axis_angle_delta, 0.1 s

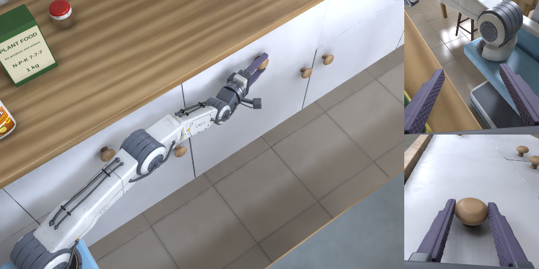R 490 -989 651, 31 -94 -15, -4 14 -99, 45. L 477 -44 847, -49 -72 -49, -85 52 9, 80. Camera -201 -360 1867, 43 -24 -87, -56 -82 -5

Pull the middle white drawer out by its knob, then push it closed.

right position: 0.8 -0.1 0.2; rotation: -0.13 -0.01 0.99 0.4; gripper: 3.5
left position: 0.0 0.0 0.0
